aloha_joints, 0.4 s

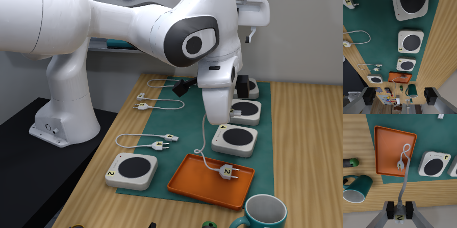R joints 47 47 7 64 -10 61 47, 562 252 196, 14 7 -99, -15 99 5, 18. L joints 7 -7 -38 132 13 60 -118, 487 567 242, 5 -29 -96, 99 16 0, 80. Camera 734 -453 648, -33 78 -53, 93 38 -3
[0.129, -0.128, -0.659, 2.307, 0.230, 1.055, -2.054, 1.00, 0.820, 0.818, 0.123, 1.120, -0.178, 1.071, 0.828, 0.23]

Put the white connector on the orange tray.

[0.129, -0.127, -0.659, 2.307, 0.230, 1.055, -2.054, 1.00, 0.755, 0.834, 0.198, 1.227, -0.211, 0.986, 0.464, 0.00]
